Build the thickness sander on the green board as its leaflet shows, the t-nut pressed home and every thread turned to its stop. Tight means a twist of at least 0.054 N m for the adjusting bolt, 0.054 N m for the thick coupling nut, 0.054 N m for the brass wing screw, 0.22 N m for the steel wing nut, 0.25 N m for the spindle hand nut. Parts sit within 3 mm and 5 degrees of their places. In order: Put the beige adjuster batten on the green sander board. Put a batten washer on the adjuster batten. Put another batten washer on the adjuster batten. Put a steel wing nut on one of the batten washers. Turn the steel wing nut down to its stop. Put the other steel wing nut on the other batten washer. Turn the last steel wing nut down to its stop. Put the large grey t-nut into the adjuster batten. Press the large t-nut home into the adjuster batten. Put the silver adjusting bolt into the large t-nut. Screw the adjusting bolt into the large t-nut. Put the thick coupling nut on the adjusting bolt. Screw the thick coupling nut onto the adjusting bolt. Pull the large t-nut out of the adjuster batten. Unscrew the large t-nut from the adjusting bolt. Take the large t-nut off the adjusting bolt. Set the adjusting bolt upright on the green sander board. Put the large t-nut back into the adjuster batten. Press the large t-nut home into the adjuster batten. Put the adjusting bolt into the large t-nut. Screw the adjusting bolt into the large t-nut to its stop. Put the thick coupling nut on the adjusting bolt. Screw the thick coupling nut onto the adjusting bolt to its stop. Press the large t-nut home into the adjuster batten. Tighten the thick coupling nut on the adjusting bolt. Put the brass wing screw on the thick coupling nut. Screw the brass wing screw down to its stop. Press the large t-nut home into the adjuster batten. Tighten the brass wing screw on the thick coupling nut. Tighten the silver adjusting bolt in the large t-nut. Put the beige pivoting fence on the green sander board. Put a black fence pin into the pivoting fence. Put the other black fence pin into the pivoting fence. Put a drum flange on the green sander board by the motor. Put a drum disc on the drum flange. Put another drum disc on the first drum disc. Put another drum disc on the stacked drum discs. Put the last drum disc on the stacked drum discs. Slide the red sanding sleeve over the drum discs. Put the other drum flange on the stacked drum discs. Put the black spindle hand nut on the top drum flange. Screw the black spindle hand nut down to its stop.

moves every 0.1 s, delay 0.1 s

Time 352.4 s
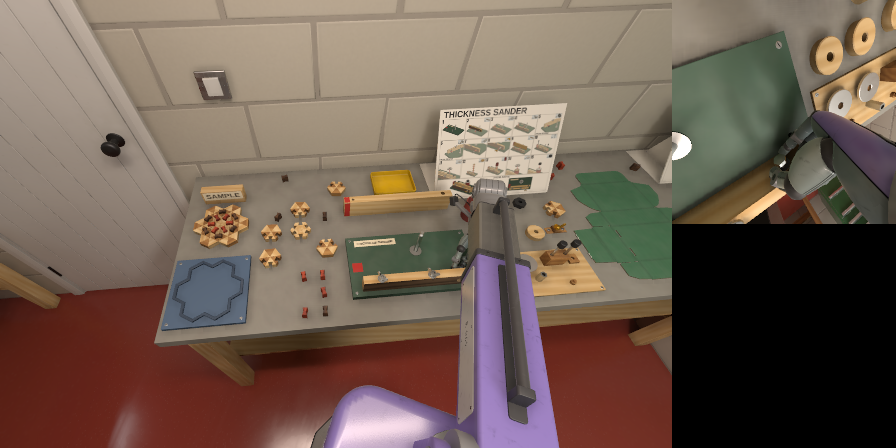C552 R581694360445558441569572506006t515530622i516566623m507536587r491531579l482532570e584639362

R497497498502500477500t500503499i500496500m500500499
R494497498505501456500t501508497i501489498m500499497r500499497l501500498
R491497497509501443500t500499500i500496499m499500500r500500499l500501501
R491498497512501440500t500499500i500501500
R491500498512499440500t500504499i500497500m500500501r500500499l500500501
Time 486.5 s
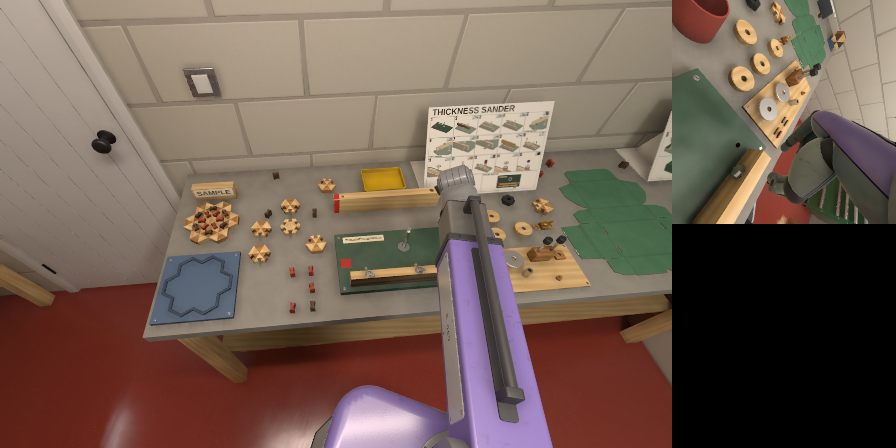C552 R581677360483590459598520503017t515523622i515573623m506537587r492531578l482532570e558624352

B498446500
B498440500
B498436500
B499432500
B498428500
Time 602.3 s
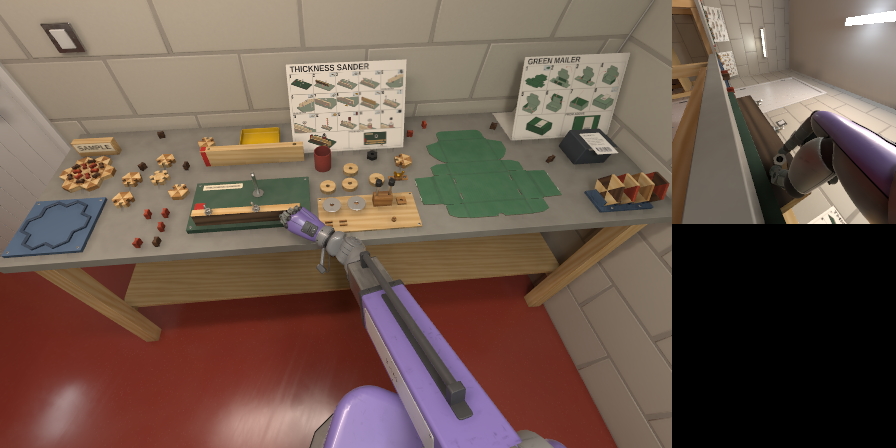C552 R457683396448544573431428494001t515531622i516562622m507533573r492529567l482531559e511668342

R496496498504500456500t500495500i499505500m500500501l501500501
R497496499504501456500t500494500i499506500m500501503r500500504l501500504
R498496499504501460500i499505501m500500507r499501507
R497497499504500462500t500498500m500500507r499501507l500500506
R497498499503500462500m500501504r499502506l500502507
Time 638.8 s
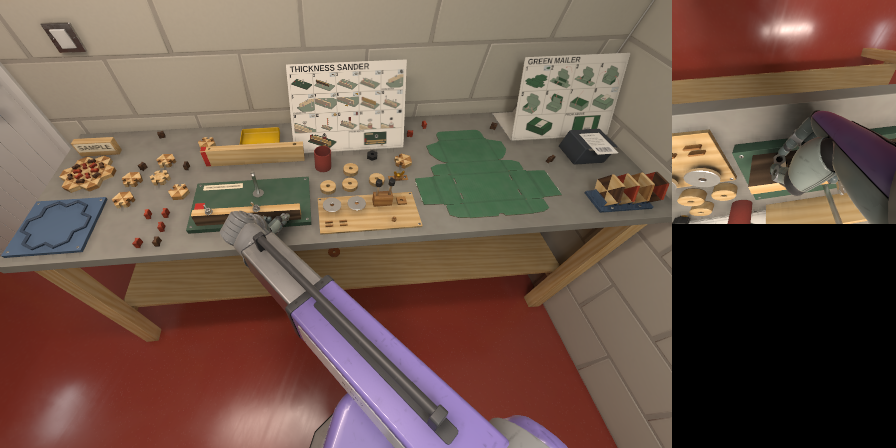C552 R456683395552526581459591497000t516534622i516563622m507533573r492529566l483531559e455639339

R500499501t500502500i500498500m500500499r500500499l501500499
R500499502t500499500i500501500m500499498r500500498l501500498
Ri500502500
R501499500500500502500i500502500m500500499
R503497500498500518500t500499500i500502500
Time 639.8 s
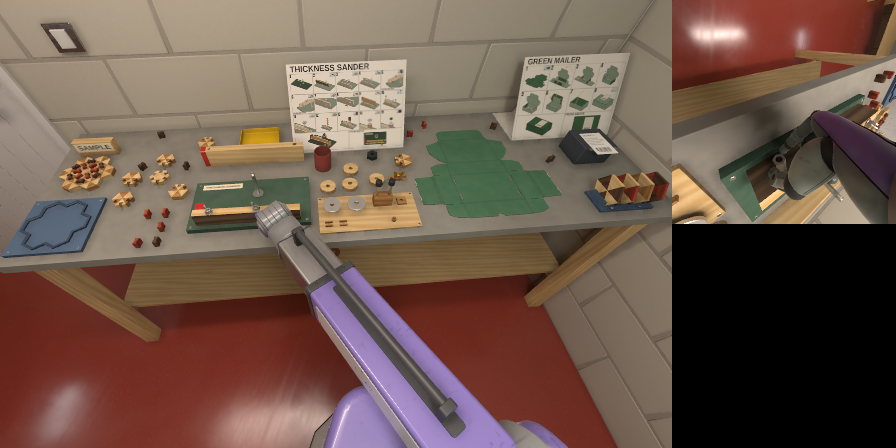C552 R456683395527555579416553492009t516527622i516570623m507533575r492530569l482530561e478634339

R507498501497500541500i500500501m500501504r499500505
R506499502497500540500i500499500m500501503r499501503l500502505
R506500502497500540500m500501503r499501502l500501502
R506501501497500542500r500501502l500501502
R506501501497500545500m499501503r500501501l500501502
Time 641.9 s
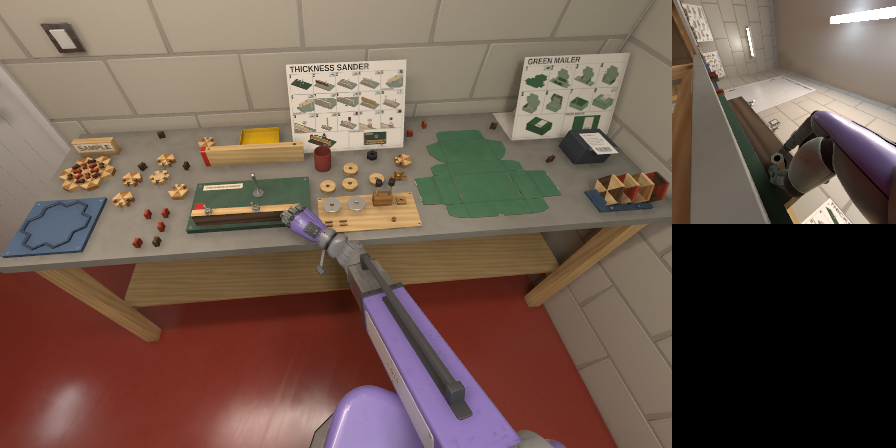C552 R457683396443540572439421496003t517532622i516564622m506536587r491532578l482533570e512671342

R500499499501499498500t499511497i501490498m500499497r500499497l501499498
R500499497501500495500t500517494i502484496m500498496r500499496l502499496
R498498496502500481500t500515494i502487496m500498496r500499496
R497497497503499466500t501507498i501495499m500498496r500499496l502500496
R497496497504499457500t502504498i501496499m500498496r500499496l501499496
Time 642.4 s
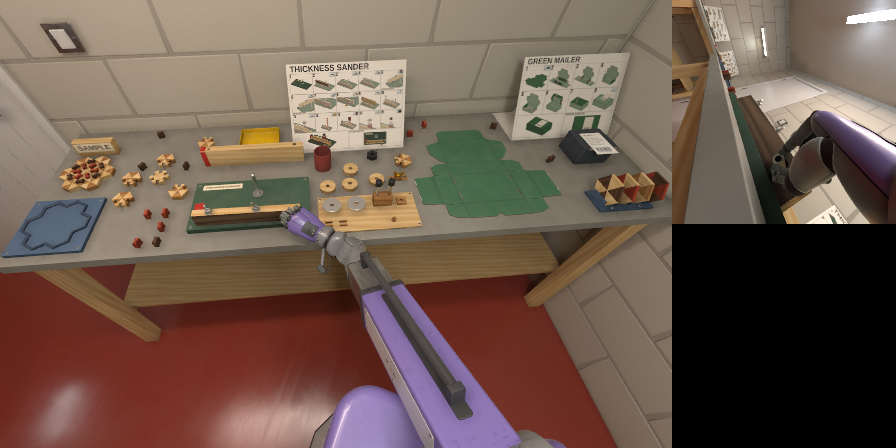C552 R457683395451548573426433494000t515535621i516562622m506534583r491531575l483531566e511667341

R497497498504500457500t502506498i501493498m501499496r500499496l501499496
R497497498504500458500t503511496i502487497m501499496r500499496l501499496
R497496498504500460500t503516494i502484496m500499496r500499496
R497497498504501461500t503517493i503483495m500499496r500499496l500500498
R496498499504501460500t503515494i502486496m500499496r500499496l500500498
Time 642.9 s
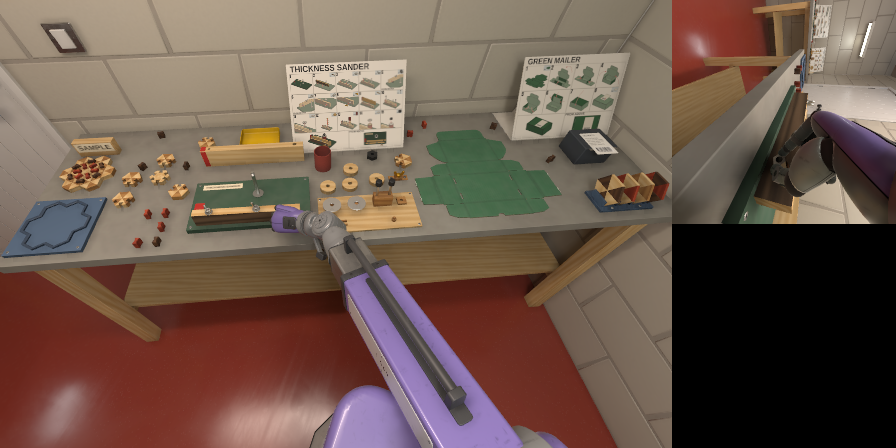C552 R456683395492564576400499491000t515534621i516561622m507532576r492529569l484530560e500644340

R496499499504500458500t503511497i502491498m500500496r500500496
R496500499504501455500t503507498i501493499r500500496l500501498
R496501498504501452500t502508498m500500497
R497502499505501451500t501506498i500495499m500500498l501501500
R498501499505501456500t500505498i500497499m500501501r500501499l501500502
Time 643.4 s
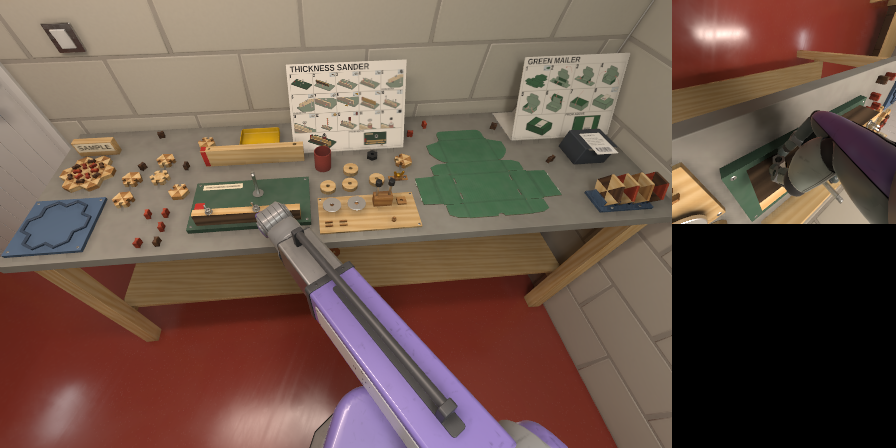C552 R456683395536547580427568493000t517533622i516561622m507532571r492528565l483531557e474634339

R499500499504501465500t500503499i500499500m500501504r500501501l501500504
R499500499502501480500m500501506r500501503l500500506
Ri500498500m500501506r500501504l500500506
Rt501505499i500496499
R501499499t501504499
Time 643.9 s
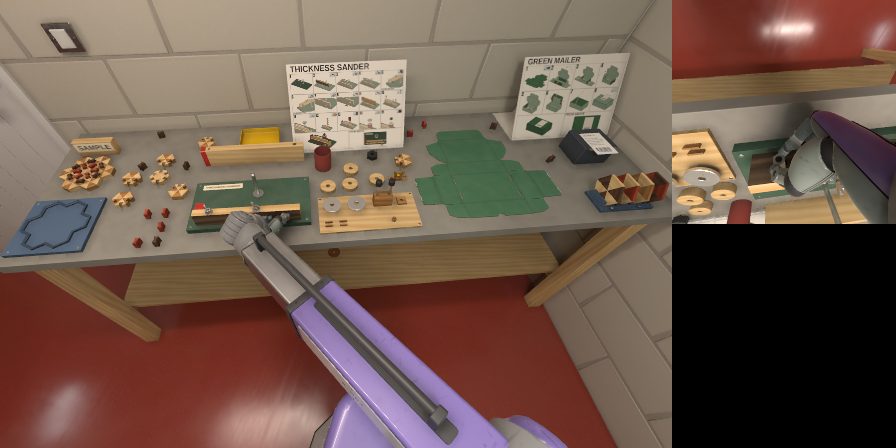C552 R456683395552526581460591497000t516533622i516562622m507533577r492530570l483531562e455639339

Rt501505499i501494499r499500499
Rt501507498i501492498m500500499r500500497l501500500
Ri501493499m500499498l501500499
R501499500t500503499i500497499m500500499r500500499l500500499
R501499501t500499500i500501500m500500501r500500501l500500501
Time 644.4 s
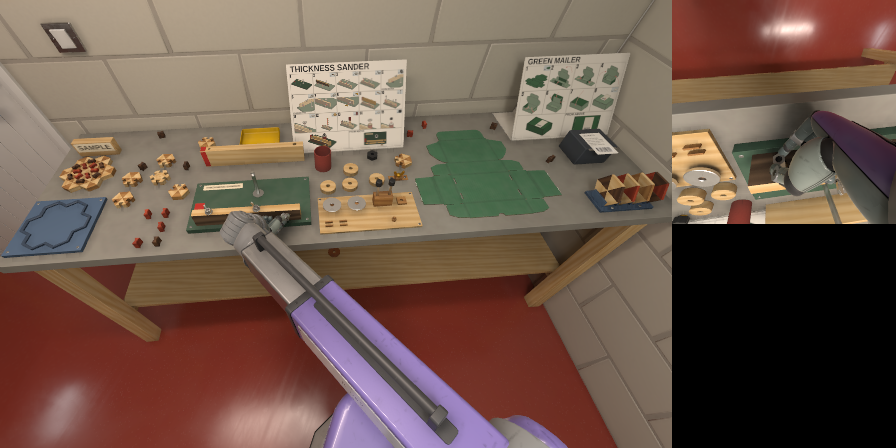C552 R456683395552526581460591497000t516534622i516562622m507533577r492530570l483531562e455639339

R501499502i500501500
R501499501500500502500t500499500i500502500
R502498500499500516500t500499500
R503496500497500535500t500497500i500503500
R505495500495500548500t500492500i500506500m500501502r500500501l500500502
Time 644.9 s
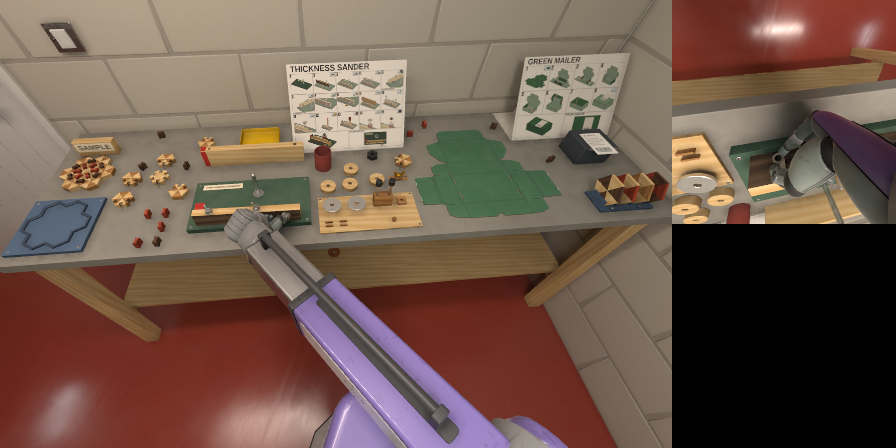C552 R456683395548534581448585496002t516532622i516564623m507534578r492530571l483531563e458638339

R506495500495499552500t499492500i499506500m500501505r499501503l500501504
R507495501496499550500l499501504
R507496501496500545500m499501505r499501503l499502504
R507498502496500542500r500501503l500501502
R506499501497500540500m500501503r500500502l500501502
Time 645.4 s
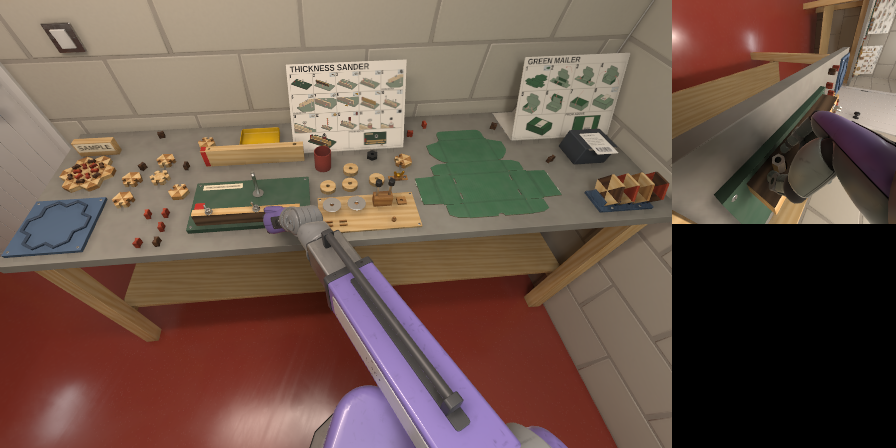C552 R456682395506564577402520491014t515524622i515571623m506535584r491531575l482532567e489636339

R507500501497500540500m500501502r500500502
R506501501497500541500l500500503
R506501502496500545500
R506501502497500545500
R505501502498500543500
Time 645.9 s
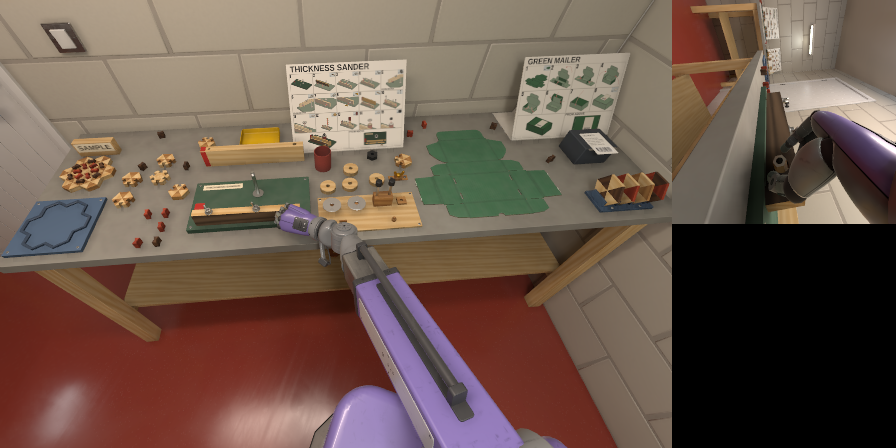C552 R457683395461557573413450493014t515524622i515571623m506536587r491531578l482532570e508654341

R504501502498501534500
R503501502499501520500
hold
Rt500497501
hold
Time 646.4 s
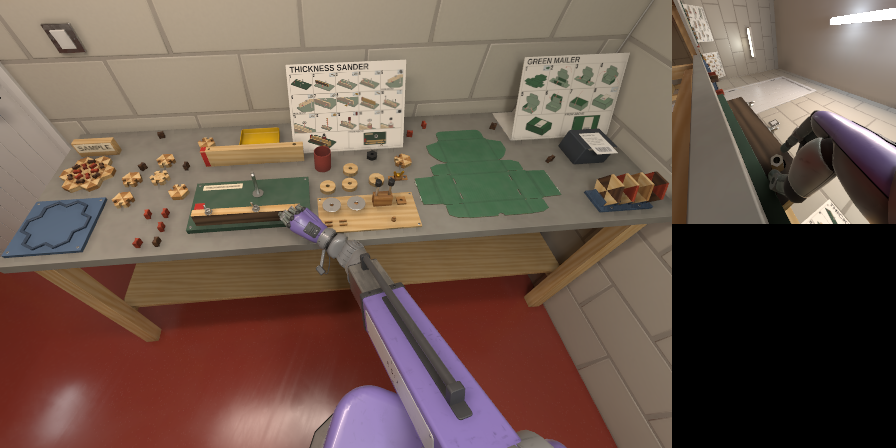C552 R457682396443540572439421495012t515526621i515571623m506536587r491531578l482532570e511671342

Rt500498501i500502500
Rt500502500i500499500
Rt500503500i500495500
Ri501492500
Rt500503501i501492500
Ri500497500
Rt499503501i500497500
Rt498504500
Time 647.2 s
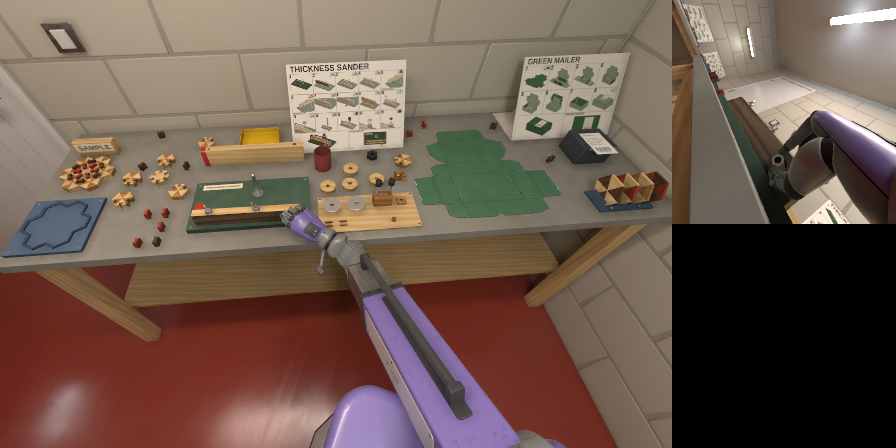C552 R457682396443540572439421495005t517529622i516563622m506536587r491531578l482532570e511671342

Rt499504498i501495499
R500500500500500499500t499511496i502489497m500499497r500499496l501500498
R500499498501500496500t500517494i503483495m500498496l502499496
R499498496502499482500t500513496i502487496m500498496r500499496
R498497496503499466500t500507498i501493498m500498496r500499496l502500496
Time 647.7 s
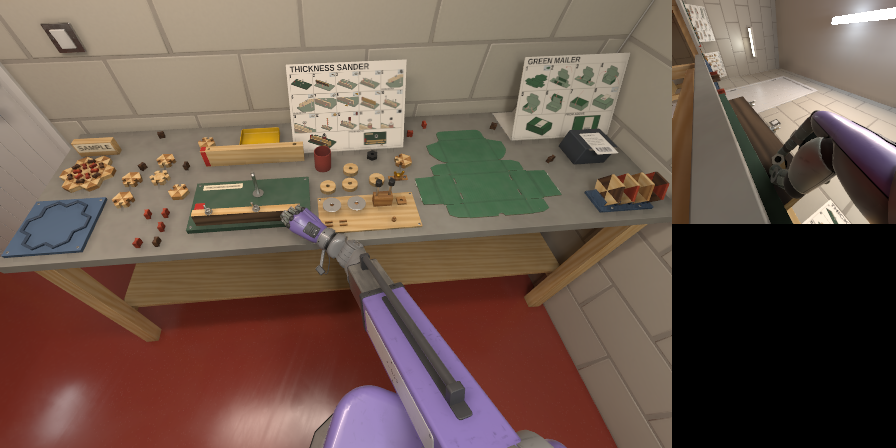C552 R457683396444541572437423495000t516533621i516560622m506535584r491531576l482532568e511670342

R497496497504500458500t501508498i501490498m500498496r500499496l502500496
R497496498504500457500t503510497i502488497m500499496r500499496l501499496
R497497498504500459500t503512496i502486496m501499496r500499496l500499496
R498497498504500459500t503511496i502488497m501499496r500499496l500499496
R497497498504500460500t502509497i501490497m500499496r500499496
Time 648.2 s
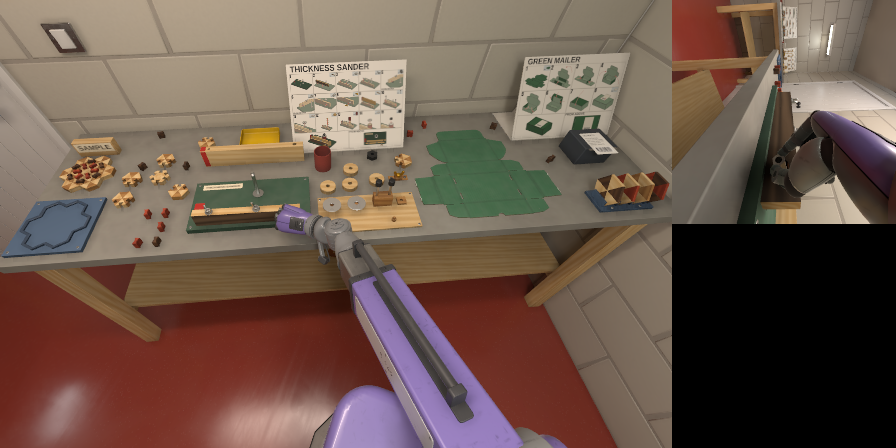C552 R456683395478563575403477491000t515533622i516560622m506533578r492529571l483530561e504648340

R497498498503500460500t502506498i501492498m500499496r500499496l501501498
R496499498504501458500t502505499i501495499m500500497r500500497l500501500
R497500498504501456500t501503499i500498499m500501500r500501498l500501502
R496501498505501452500t501503499i500499500m500502503r500501501l500500505
R497502499505501451500t500502499m500502505r500501503l500500506
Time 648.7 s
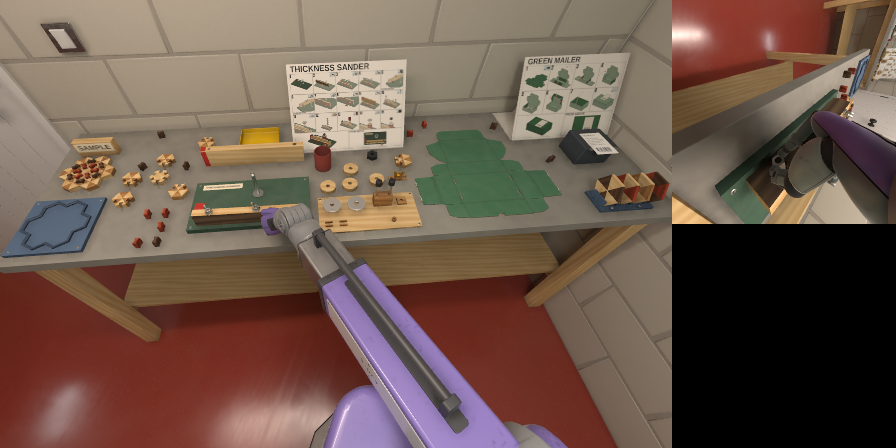C552 R456683395522557579412546491000t516531622i516560622m507532573r492529567l483531558e481635339

R497501499505502455500m500501505r500501504l500500506
R498500499504502464500t501503499i501497499m500501504
R499499499502501479500t501508498i501492498m500500501r500500499l501501501
Rt502511497i502489497m500499496r500499496l501500498
Rt502513496i502487497l501500497
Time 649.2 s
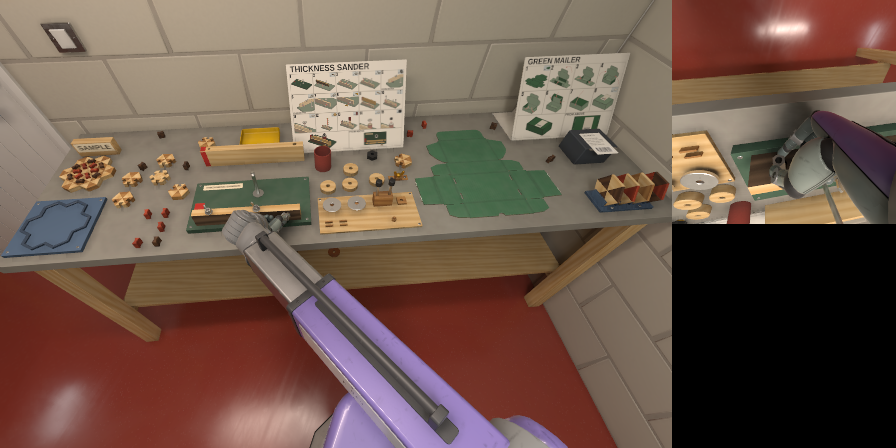C552 R456683395551527581458591497000t516532622i516560622m507534580r492530572l483531564e456638339

Rt501508498i501492498m500499496r500499496l501500496
Rt501506498m500499496r500499496
R501499499t501505499i500495499m500500497
Rt501504499i500497499m500500499r499500498l500500501
R501499500t501502500i500499500m500500501r500501500l500500501
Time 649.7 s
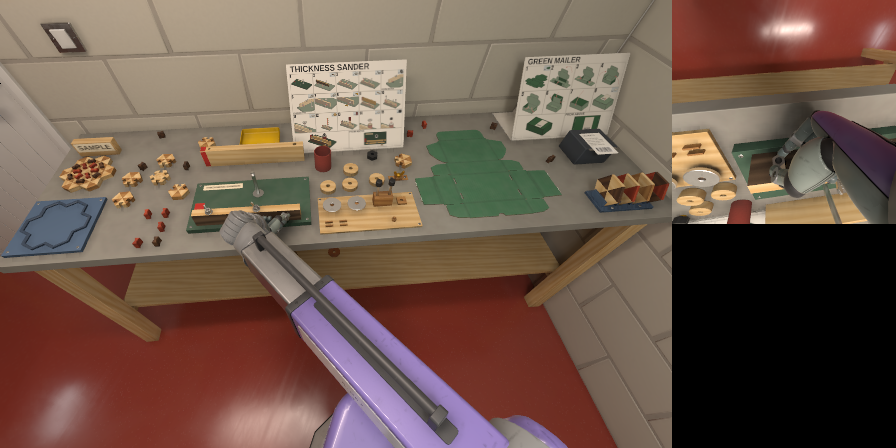C552 R456683395552526581459591497000t516532622i516560622m507532573r492529567l483531559e455639339

R501500501t500501500i500499500m500500502r500500501
Rt500499500i500499500
R501499501i500499500
R502497501499500514500t500499499i500501500
R503496501497500534500t500498499i500502500
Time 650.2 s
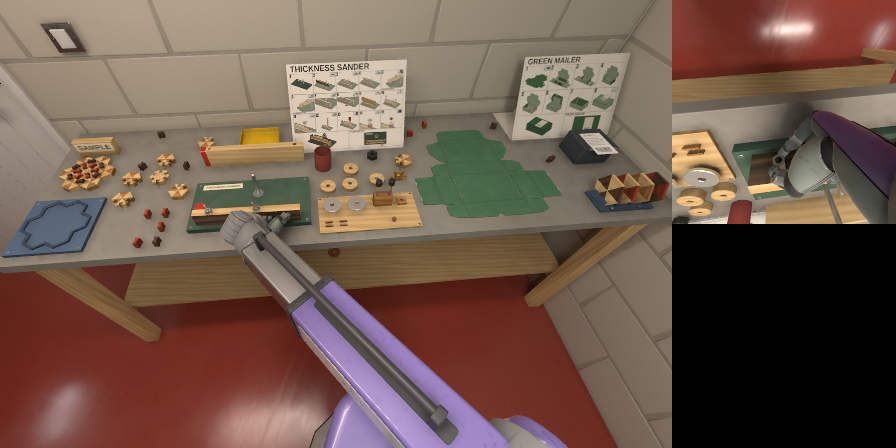C552 R456683395552526581459591497001t516531622i516561622m507533575r492529568l483531560e455639339

R505495500495500548500t499494500i499507501m500500502r500500501l500500502
R506495500495499552500t499493500i499508501m500501503r500500503l500501504
R507495501496499550500t499497500i499506500m500501503r499500505l499501505
R507496501496500545500i500502500m500501503r499501503l500501505
R507497501496500542500m500501503r499501503l500501504
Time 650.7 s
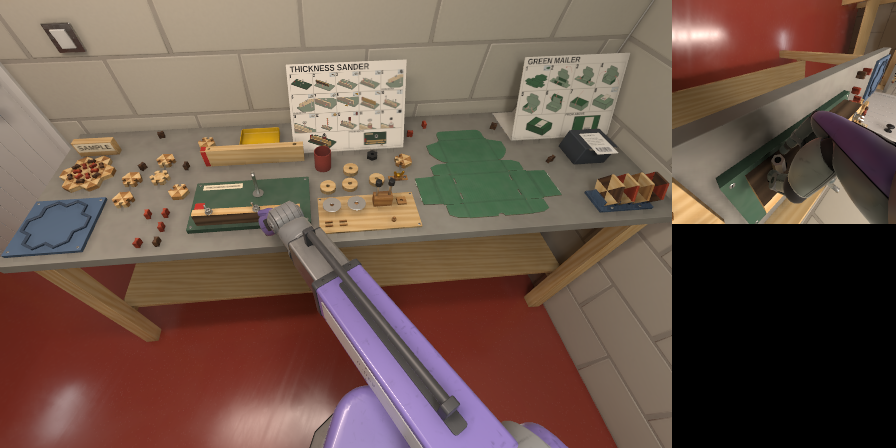C552 R456683395520559578410542492011t516525622i515569623m507533577r492529571l482531563e483635339

R506499501497500540500m499501503r500501503
R506500502497500540500m499501503r500501503l500501502
R506500502497500541500m500501503r500501503l500501502
R506500501497500544500m500501503
R506501502497500546500m500501503r500501501l500500503
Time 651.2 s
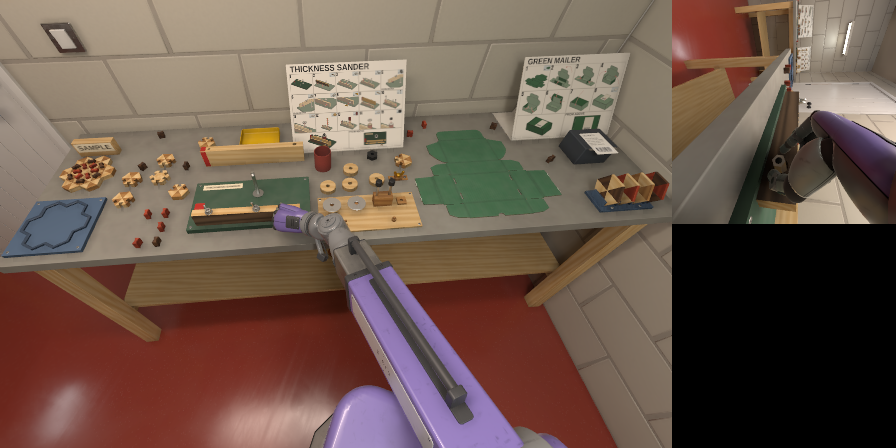C552 R456683395477563574404474492011t516526622i515569623m506535582r492530576l482533567e504648341

R506501502497501544500m500501503r500501501
R505501502498501536500m500501503l500500501
R504501502499501521500l500500501
Rt499500501
R500500501
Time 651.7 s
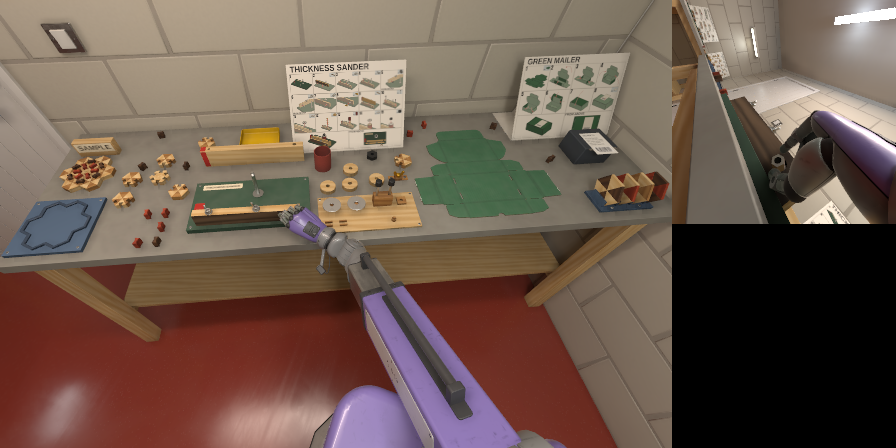C552 R457682396444541572437422495010t516527621i515569623m506536586r491531578l482533570e512671342

Rt499501500i500498500r500500499
Rt499499500i500501500
Rt499502500i500498500
Rt499503501i500496500
hold
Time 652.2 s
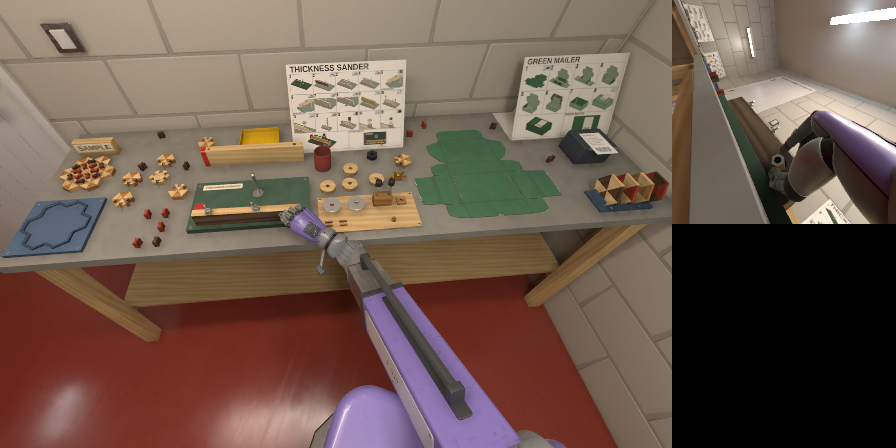C552 R457682396444540572438421495009t516528621i515569623m506536587r491532578l482533570e511671342

Rt499503500i501495499
Ri500499500
Rt499505498i501495499m500500499l501500500
R500499500501500499500t499511496i501490498m500498496r500499496l501499497
R501499498501500497500t500517494i503483496m500498496l502499496
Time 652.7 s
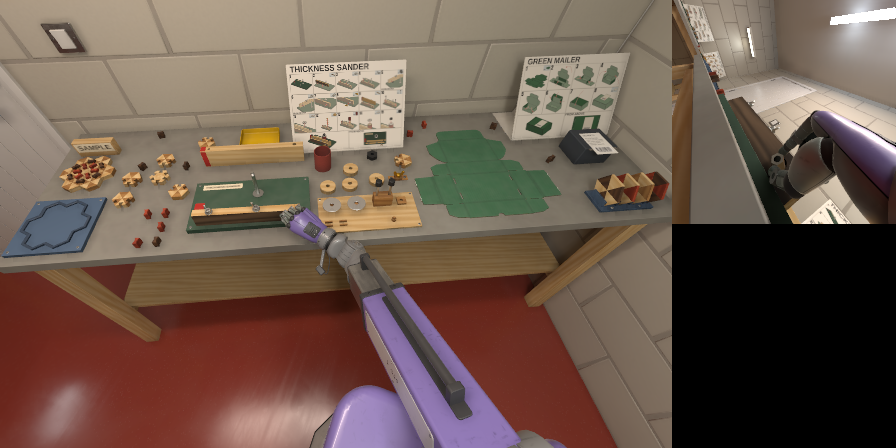C552 R457683396444540572438421495003t517531622i516563622m506536586r491532578l482532570e511671342

R499498496501499484500t500512496i502489497m500498496r500499496
R497497496502499468500t501507498i501493498m500498496r500499496l502500496
R497496497504499458500m500498496r500499496l501499496
R497497498505500456500t503508498m500499496r500499496l501499496
R497497498504500458500m500499496r500499496l501499496
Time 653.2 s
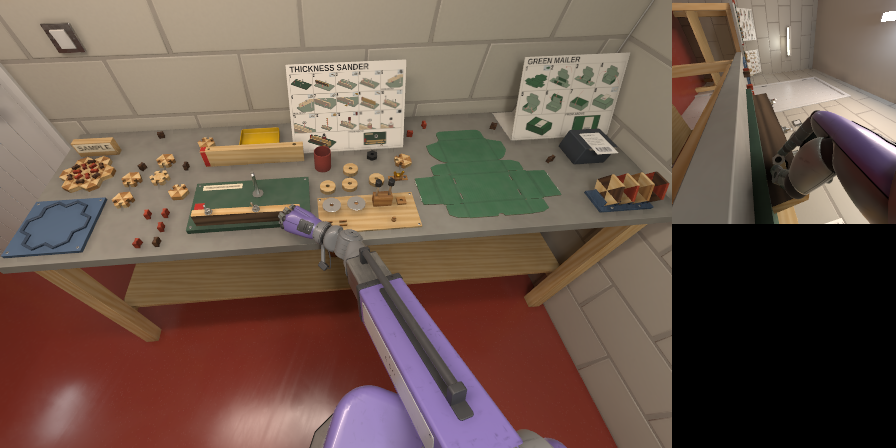C552 R457683395460556573414449492000t515533621i516560622m506533580r492530573l483531564e509658341

R497497498504500460500m500499496r500499496l501500496
R497497498504500461500m500499496r500499496
R497498498504501460500t502507498i501495499m500500496r500499496
R496499498504501458500t502506498i500496499r500500497
R496500499504501456500t502505499i500498500m500501500l500501502
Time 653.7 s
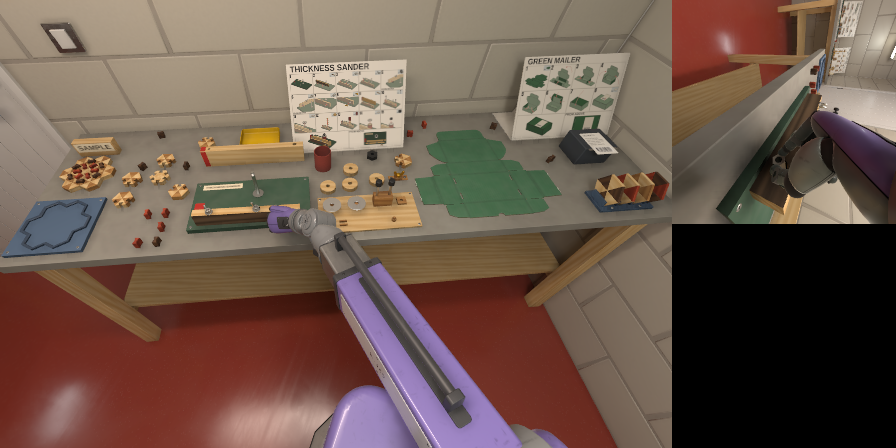C552 R456683395503563577402516490000t516533622i516561622m507532574r492528567l484530558e493639339

R496501499504501453500t502504499m500501503r500501500l500501503
R497502499505501451500m500501504r499501501l500500504
R497501499505501454500t501506498i500496499
R498500498504501462500t501508498i501493499m500500499r500500498l500500501
R499499499502501478500t501510497i502490498m500500497r500500496l501500499
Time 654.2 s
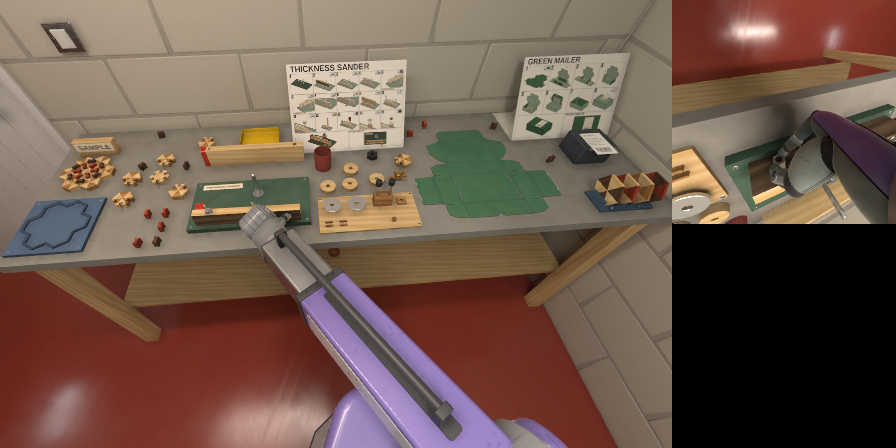C552 R456683395545537581442582494000t517533622i516562622m507533576r492529569l483531561e463636339

R500499499501501491500t501515495i502484496m500499496l501500498
R501499499t501512496i502487497m500499496r500500496l501500498
Rt501505498i500496499r500500496
Rt501503499i500499500m500500501r500500499l500500502
Rm500501504r499500502l500500504
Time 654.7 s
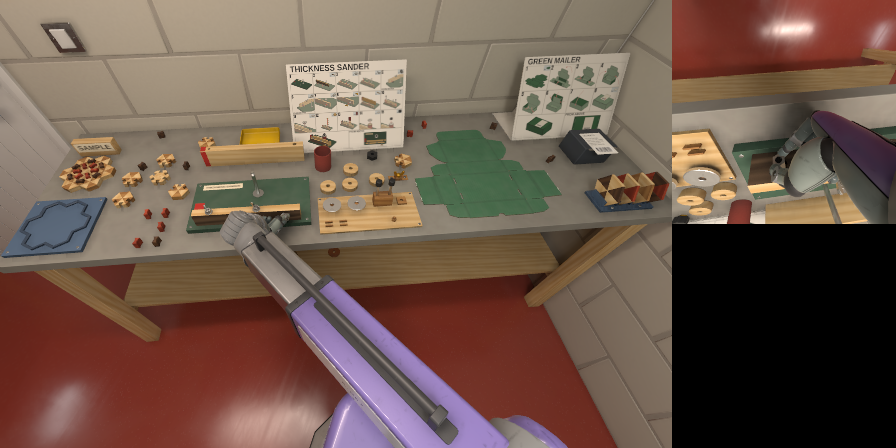C552 R456683395552526581459591497000t516533622i516560622m507532571r492529565l483531558e455639339

Rm500501503l500500502
R501499500t500502500i500499500m500500501r500501500
R501500501t500499500m500499497r501500497l501500498
R501500502i500499500
R500499501t500499500i500501500
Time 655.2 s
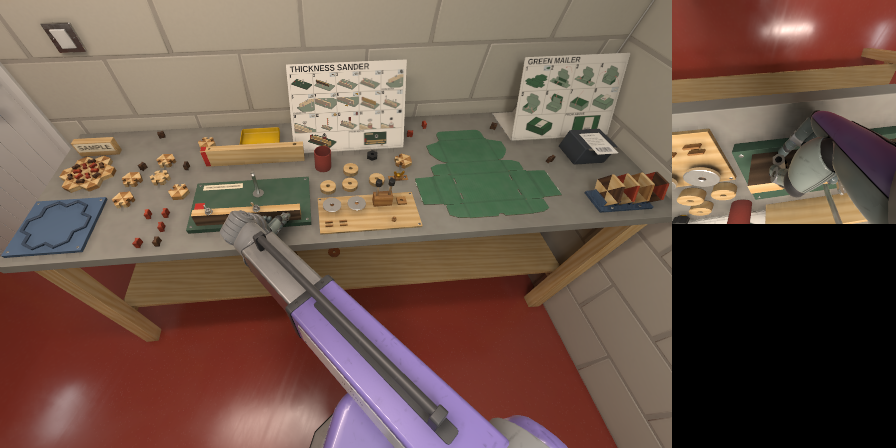C552 R456683395552526581460591497000t516532622i516562622m507532573r492529566l483531558e455639339

R501497501499500513500t500499500
R503496501497500534500t500498500i500502500
R506495501495500549500t499494500i499506501m500500502r499500501l500500502
R507495501495500553500t498492500m500500506r499500505
R507495502495500552500t498494500m500502510r499499506l500501508
